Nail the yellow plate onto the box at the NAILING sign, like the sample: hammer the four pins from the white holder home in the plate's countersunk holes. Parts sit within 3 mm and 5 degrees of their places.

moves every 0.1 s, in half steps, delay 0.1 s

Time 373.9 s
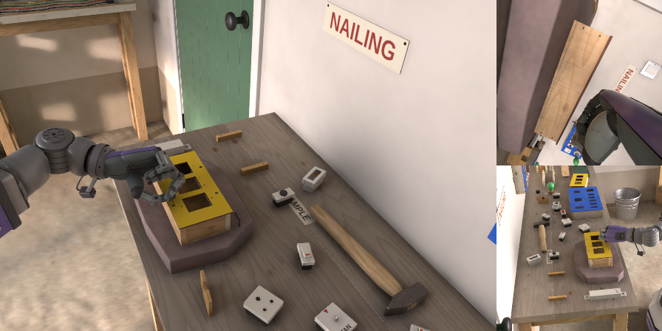C538 R471624378567526430573493568000t518543602i520552602m505539609r492530569l482528565e405610371

R501502498486502503500
hold
hold
hold
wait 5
R501504498e500506500
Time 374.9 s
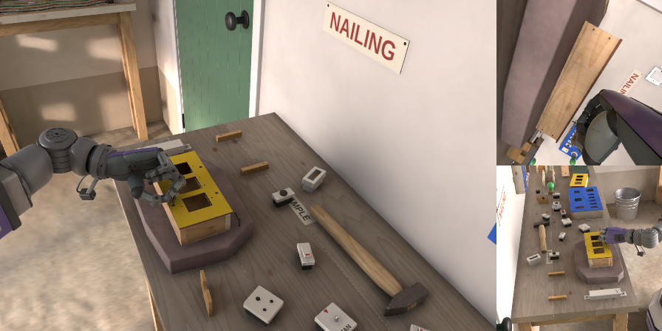C538 R471625378566521428574499567000t518543602i520552602m505539609r492530569l482528565e406611372

R501506498
hold
hold
R499500497
hold
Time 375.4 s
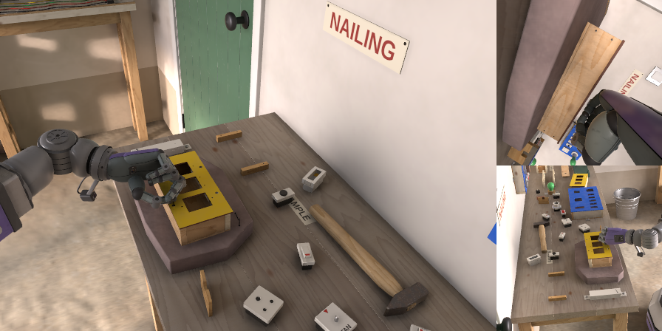C538 R471626378566521428574499567000t517543603i520552602m505539609r492530569l482528565e406612372

hold
R501504498m500501501e500506500
hold
Rm500502502
Rm500503503
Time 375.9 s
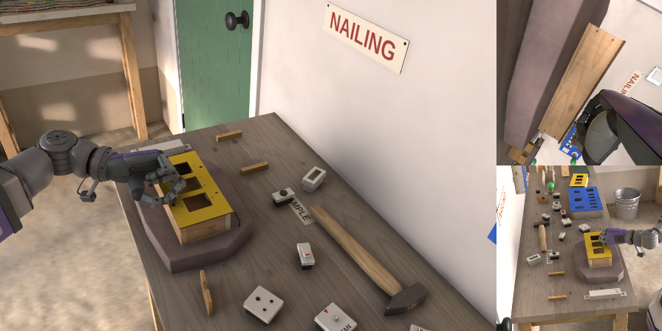C538 R471626378566522428574499567000t517543602i520552602m505539609r492530569l482528565e406612372

R501500498
Rm499503503
Rm499502501
Rm500501500
Rm500499498
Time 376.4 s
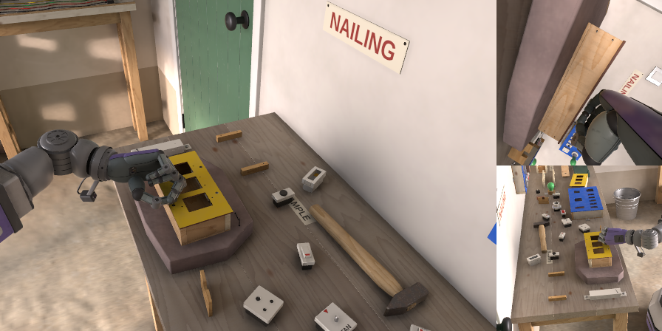C538 R471626378566521428574499567000t517542603i520553603m505541611r492530569l482528565e406612372

Rm500498497
Rm500497497
Rm500497497
Rm499496498
hold
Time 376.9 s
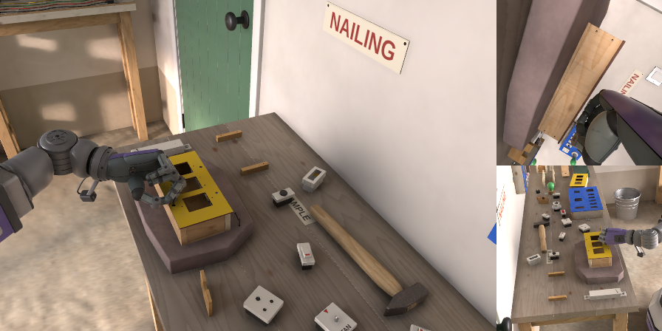C538 R471626378566522428574499567000t517542603i520553603m505539609r492530569l482528565e406612372

Rm499498500
Rm500499501
Rm501501502
R502500497m500503502
R504506498m500504501
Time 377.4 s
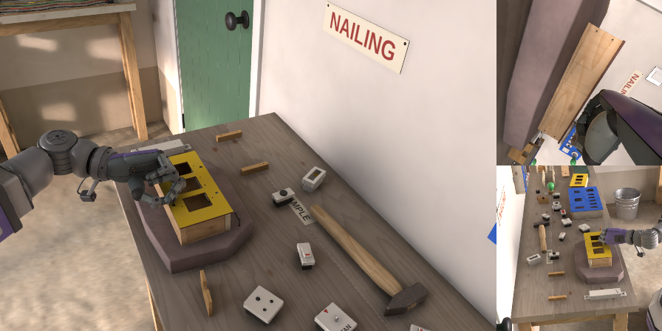C538 R471626378566522428574499567000t518542603i520552602m505538610r492530569l482528565e406612372

R505516496m500505501
R504518498m500505501
R501498498m500507503
Rm500505503
Rm500498500
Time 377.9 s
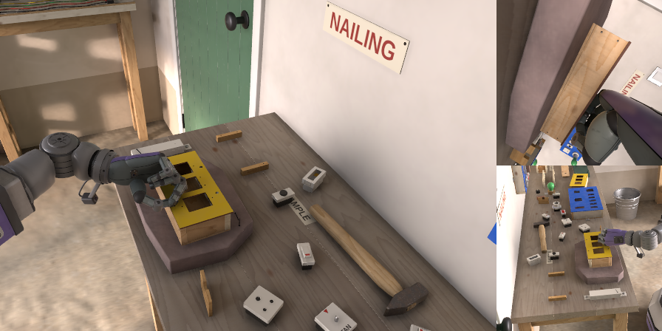C538 R471627378566522428574499567000t517543603i520552602m505544610r492530569l482528565e406613372

Rm500496499
Rm500496499
hold
Rm500498499
R501496498
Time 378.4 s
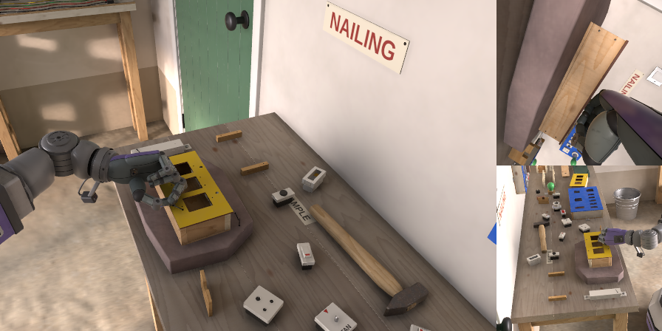C538 R471627378566521428574499567000t517541603i520552602m505541611r492530569l482528565e406613372

R503488499
R503478499502500501500
R504470501507498507500
R506470499513496516500
R505476496518494524500
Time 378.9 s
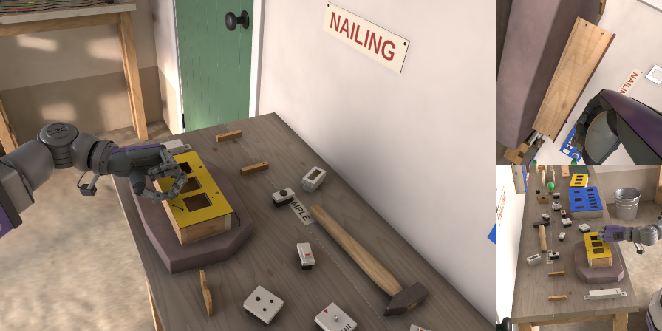C538 R472622378566526429573499568000t517541603i520552602m505541610r492530569l482528565e407609372

R503486495523494527500
R503492495525494528500
R502492497526494529500
R503492495523492530500
R502494494523492530500
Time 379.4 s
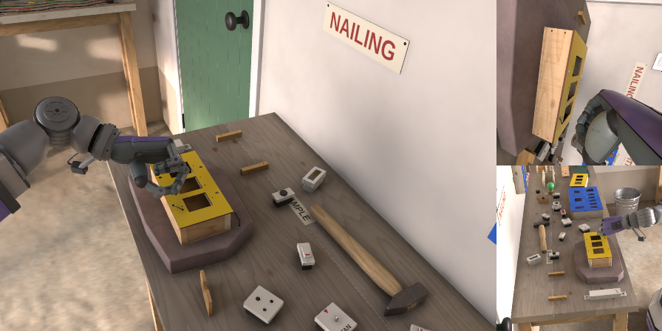C538 R472621378560554440570502572000t517541603i520552602m505541610r492530569l482528565e411596366

R504494493525494531500
R504494493525494531500
R504494493525494528500
R504494493525494528500
R504494493525494531500
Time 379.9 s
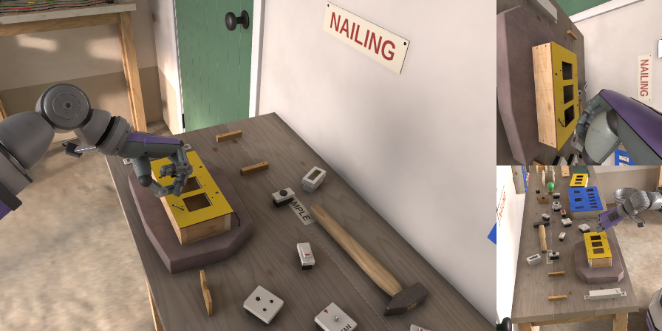C538 R473620378546578457564504577000t517541603i520552602m505541610r492530569l482528565e418586358

R506494494525492531500
R506494494525492531500
R506494494526494529500
R504496493525494531500
R505496492523494530500
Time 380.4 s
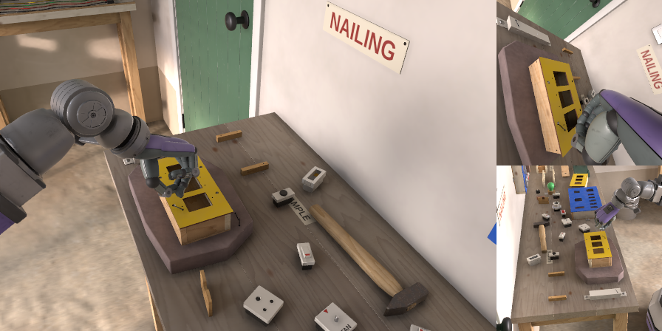C538 R473620378526594478558503581000t517541603i520552602m505541610r492530569l482528565e429580349

R507496493523492530500
R506496494525494528500
R503498495522494524500
R503498495517496518500
R502498497508498510500
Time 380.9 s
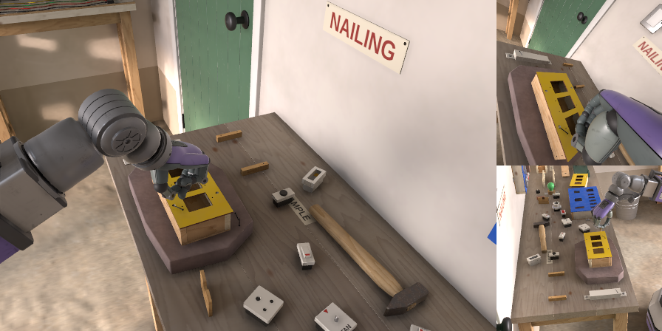C538 R474620377504600498553500585000t517541603i520552602m505541610r492530569l482528565e440578340

R501498498502500504500
hold
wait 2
Rt501499503i500501503m500498497r500500499
R499498497t499483514i496518515m500497493r499500503l501501502
Rt497463519i495542518m501495480r499500505l500503505
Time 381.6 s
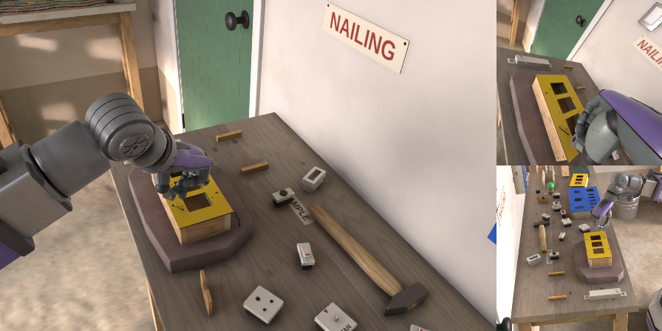C538 R474620377501600500553500585000t518540605i520553604m505540609r492530570l482528565e442578339

Rt497454515i496547511m501497479r499500506l500503504
Rt499465506r500500505
Rt502481500i501514497r500501503
Rt502492499l501501501
Rt499497499l500501502
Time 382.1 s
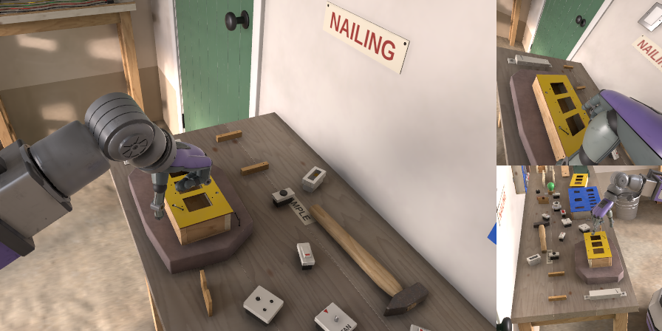C538 R474620377501600500553500585062t516492622i515602619m506536587r492530577l482531569e442578339

hold
R499502497t499503500i500497501
R499506497t499507500i499494502
R501510498t500510500i500491502
R501510498t500511500i500490502
R501512498t500510496i500491498
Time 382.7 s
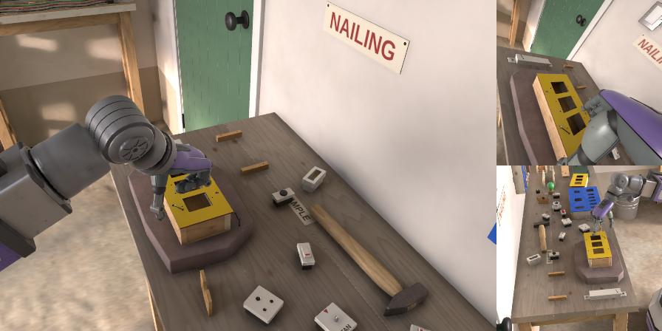C538 R474621377501600500553500585055t515497622i515597620m506536587r492531578l481532570e442579339

R498512499t500511489i500491493
R498512499t500510487i500491487
R499512497t501509489i501490486
R499510497t501509493i501490491
R499510497t501509495i501490496
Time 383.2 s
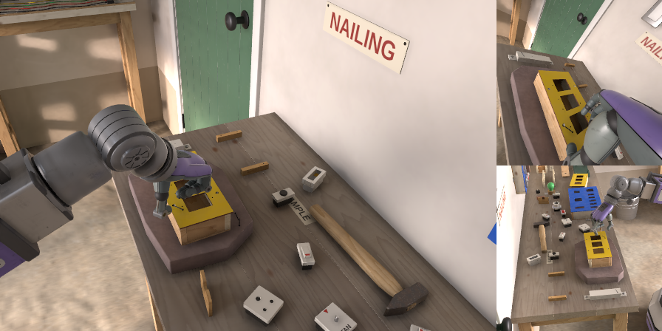C538 R474624377501600500553500585031t516513609i516581610m506536587r492531578l481532570e442582339

R500508500t501510497i501490499
R501504498t501511498i501490499
Rt501511499i502490499
Ri501495499
Rt500505500i501495499
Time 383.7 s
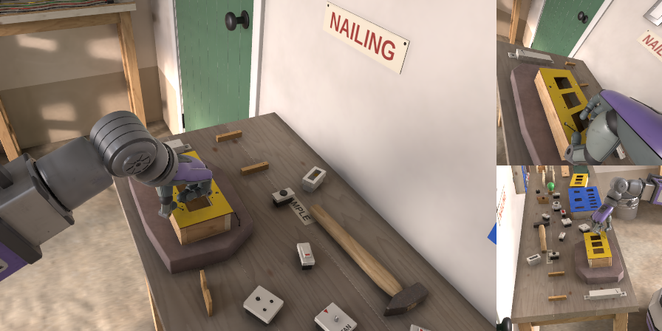C538 R474626377501600500553500585008t517529604i518566605m506536587r492531578l481532570e442583339

Rt500503500i500498500
Rt500497499i501494498m500499499r500500499l501500499
Rt500496500i500499500m500500499r499500500l501501500
Rt500499500i500499500m500501500
Rt500504500m500501501
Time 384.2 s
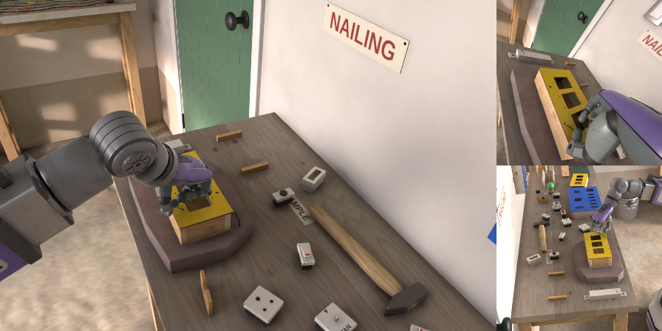C538 R474626377501600500553500585002t518531604i519560604m506536586r491531578l482532570e442583339

hold
Rt500505497i501494496m500499498r501500498l501500499
Rt500501500i500499500m500499500r501500500l500500501
Ri500501500
Rm500500501l500500501
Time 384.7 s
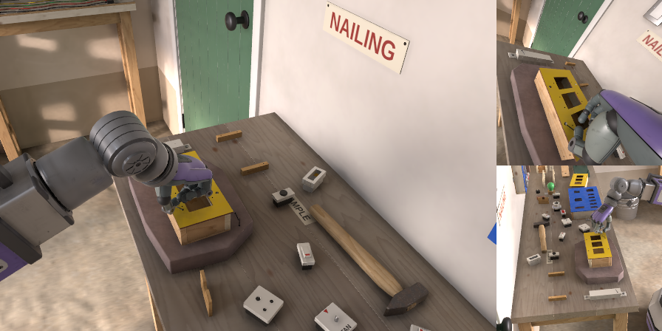C538 R474626377501600500553500585000t518536603i519557603m506536586r491531578l482532570e442583339

hold
hold
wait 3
R499506497
R501512498
R501518498
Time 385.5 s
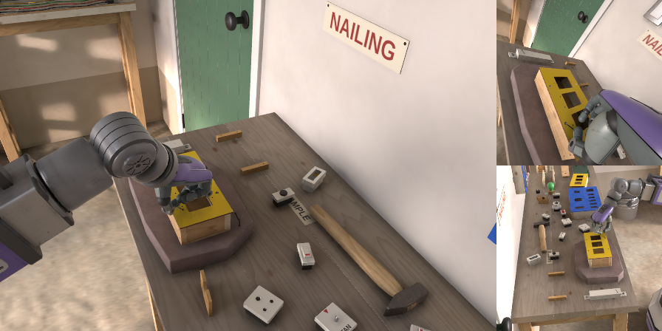C538 R474627377501600500553500585000t518535604i519560604m506536587r492531578l482532570e442584339

R501516498
R499510497
hold
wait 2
R501502498
R501504498
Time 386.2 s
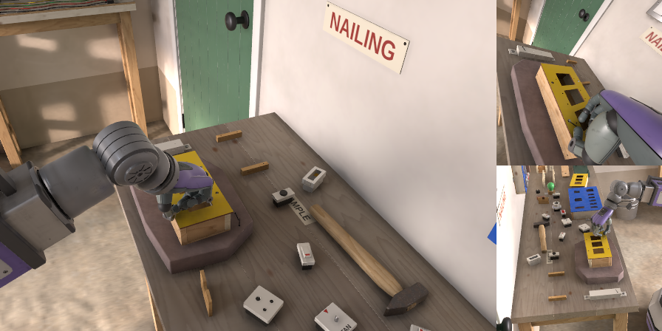C538 R474630377501600500553500585000t518535604i519560604m506536587r492531579l482532570e442587338

R501506498
R499506497
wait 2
Ri499500501
hold
Rt500500501i499500502
hold
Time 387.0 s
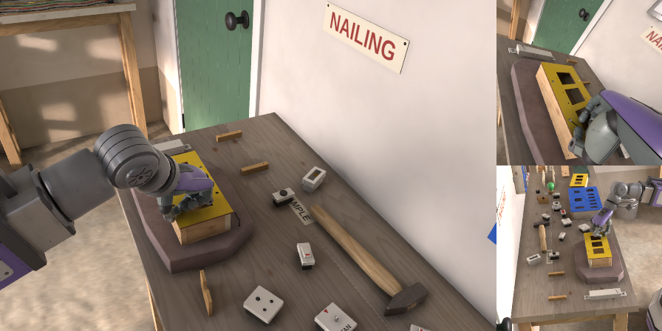C538 R474631377501600500553500585000t518535604i519560603m506536587r492531579l482532570e442587338

Ri499501502
hold
hold
hold
R499502497
Ri499502502
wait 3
Rt500501499i500499500
Rt500504498i500496498m500500498r500500498l501500499
Rt501508496i502493496m500498496r500499496l501499496
Rt501509496i502492496m500498496l502499496
R498500499m500498496r500499496l502499496
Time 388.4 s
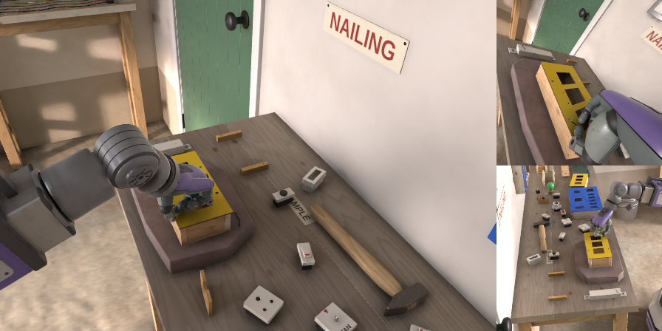C538 R474631377501600500553500585000t518539602i519556602m506535585r492531577l482532569e442588338

R498502499t499497503i499504503m500502503r499501502l500501502
R499498497t499496502l499501504
hold
Rt500496502i499503502r500500501
Rt500498501i499503501
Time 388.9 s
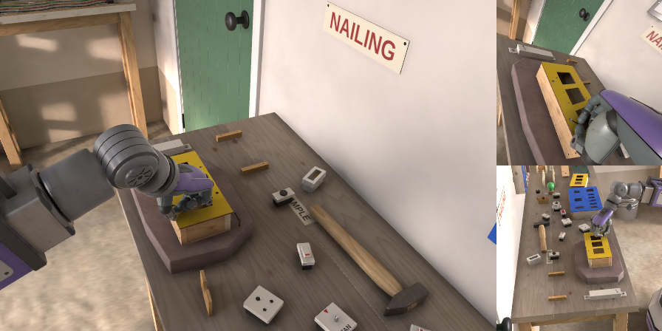C538 R474631377501600500553500585000t517539603i520557603m506536586r491532578l482532569e442587338

hold
Ri499502501
R500502500t500503501i500497500
Rt500504501
Rt500504500i500496499
R501504498i500497499
hold
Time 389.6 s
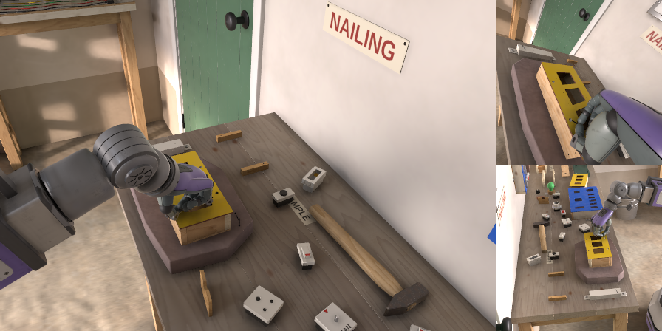C538 R474631377501600500553500585000t517542604i519555603m506536586r491531578l482532570e442587338

Ri500498500
Rt500501501
hold
R499504497t500502501
Rt500499500i500498499
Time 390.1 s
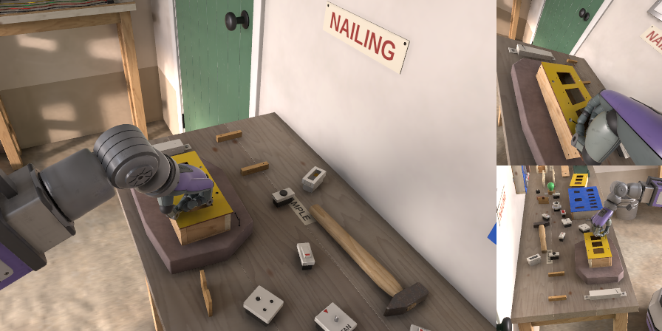C538 R474631377501600500553500585000t517542603i520554603m506536586r491531578l482532570e442588338

Rt501501498i501496497m500499497r500499497l501500499
Rt501504497i501494496m500498496r500499496l502499496
Rm500498496r500499496
Rm500498496r500499496l502499496
Rt501503499i501496498m500498496r500499496l501499496
Rt500501500i500498499m500499496r500499496
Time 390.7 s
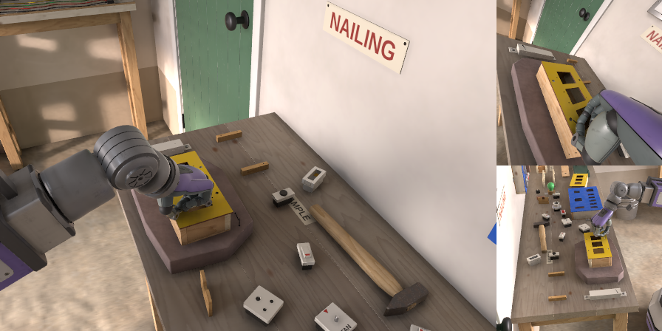C538 R474631377501600500553500585000t518542602i520552601m506534582r491530575l483531565e442588338

R500504500m500499496r500499496l500500498
Rr500499496l500501499
hold
hold
hold
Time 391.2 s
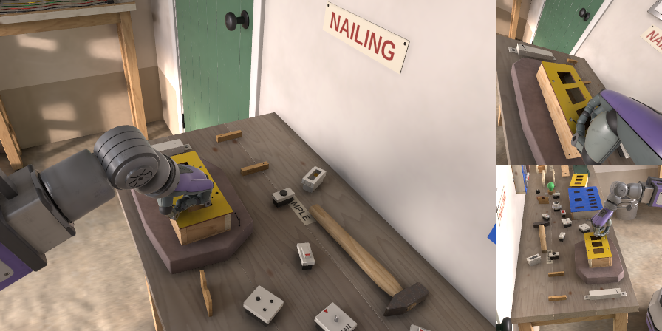C538 R474631377501600500553500585000t518542602i520552601m507533577r492529570l483531561e442588338

hold
hold
R501496498
R499494497
R499488497i500498499r500501498
R498484499t500502499m500500499
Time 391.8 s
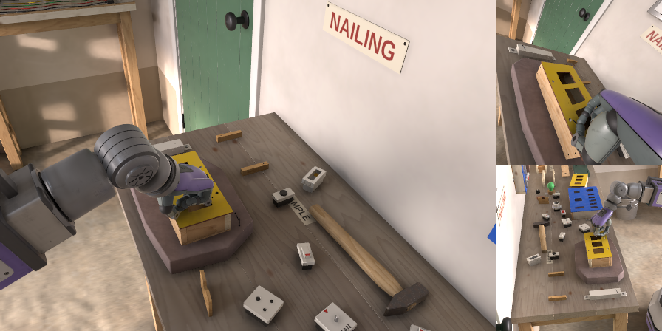C538 R474631377501600500553500585000t517542602i520552601m507533577r492529570l483531561e442587338

R500482500m500500498r500500497l501500500
R501484498t500501500m500500499
R501484498r500500498l501500501
R499486497t501503499
Ri501497499m500500499r500500497l501500500
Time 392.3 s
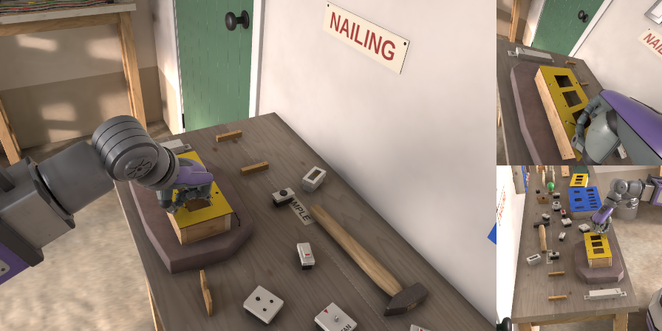C538 R474627377501600500553500585000t517541603i520552602m507533576r492529569l483531560e442584338

Rt501504498i501497498m500500497r500500496l500500499
Rt501505497i501496497m500500496l500500498
Rt501506497i500495497m500500496r500500496l500500498
Rt501504498i500497498m500499496r500500496l501500497
Rt501501500i500499500m500500499r500500498l501500500
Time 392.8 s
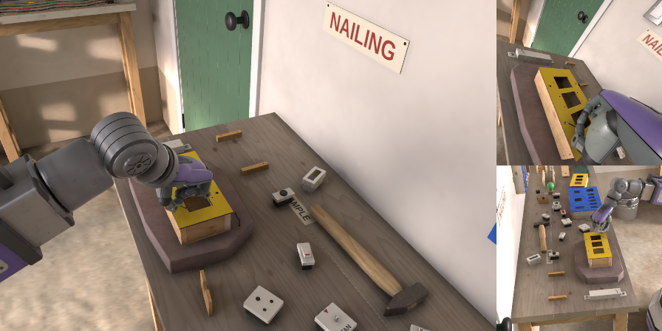C538 R474626377501600500553500585000t517542603i520552601m507533572r492529566l483531558e442584338

Ri500500499m500500503r500500501l501500503
Rt500501499i500500499m500501506r499501503l500500505
Rt500501499m500501506r499501503l500500505
Rr499500502l500500504
Rm500500502r500500501l501500503
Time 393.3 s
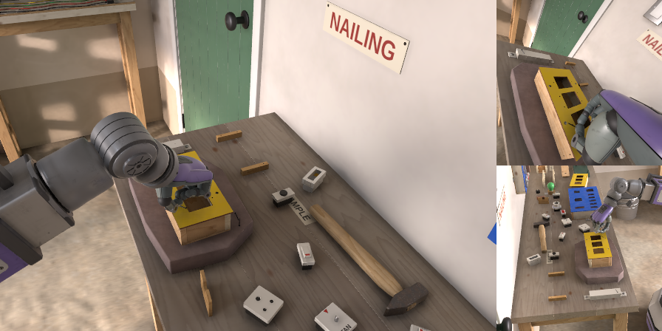C538 R474626377501600500553500585000t517541603i520553601m507533576r492530569l483531561e442584338

R501498498501498503500i500499500m500500502r500500501
R501500498501494503500t501498500i500503501m500501503r500501503l500500502
R503500499500488500500t500495500i499507502m500501503r499502505l499502508
R502502501500480500500t501494502i499507502m500501503
R503504499500478500500t500496501m500501503r500501503
R503504499502482501500m500501503r500500502
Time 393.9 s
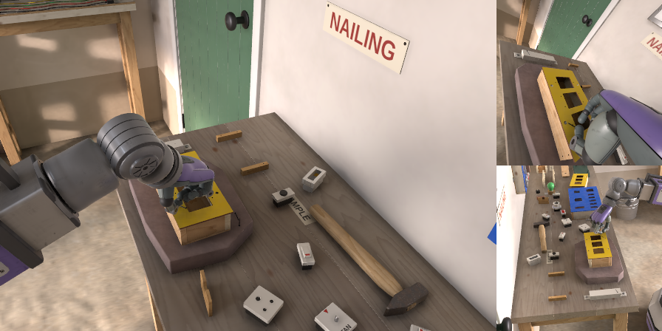C538 R474627377500600500546500589000t517537604i519558603m507534580r491531575l482532567e445584338

R501500498502490501500m499501503
Rm499501503r500500501
Rm500501503l501500501
Rm500501503
hold
Rl500500501
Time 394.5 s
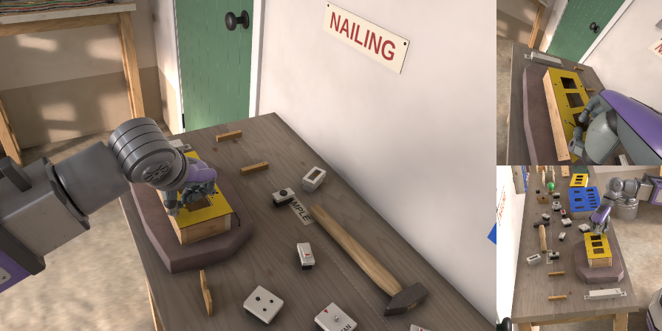C538 R475627378499600500538500592000t518535604i519560604m506536586r491532578l482532570e447584338

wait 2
R501504498
R501508498
R498510499
R498508499
hold
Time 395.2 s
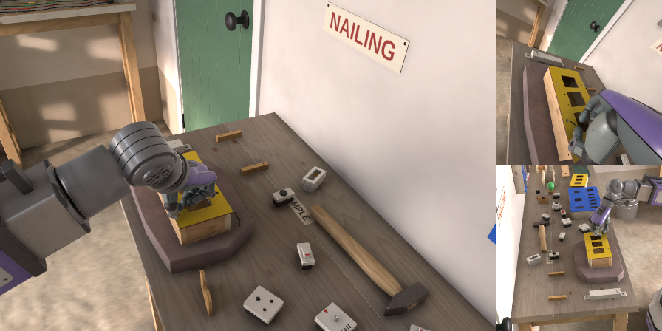C538 R475629378499600500538500592000t518535604i519560604m506536586r491532578l482532570e447585338

R501502498
hold
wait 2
R499500497
R499504497
R499506497
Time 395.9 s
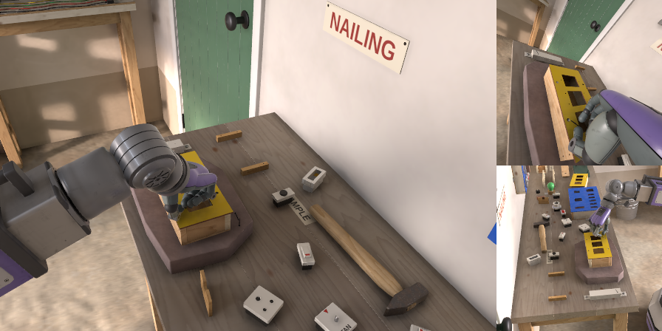C538 R475630378499600500538500592000t518535604i519560604m506536586r491532578l482532570e447586338

R498506499
hold
hold
Ri499501501
hold
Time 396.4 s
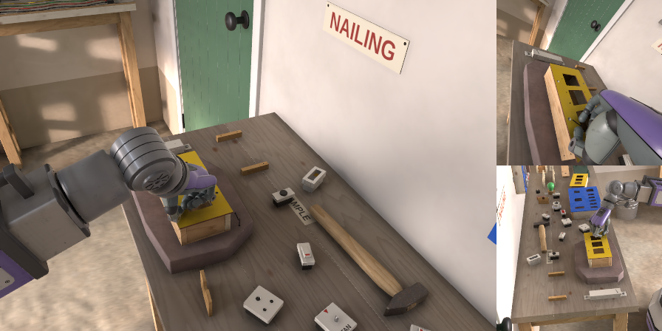C538 R475631378499600500539500592000t517535604i519560603m506536586r491532578l482532570e447587338

hold
hold
Ri499501502
hold
hold
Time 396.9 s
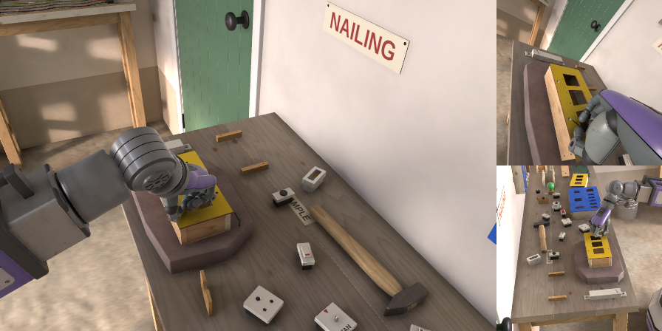C538 R475631378499600500538500592000t517535604i519560603m506536586r491532578l482532570e447587338

hold
hold
hold
hold
Rt500503500i500498501
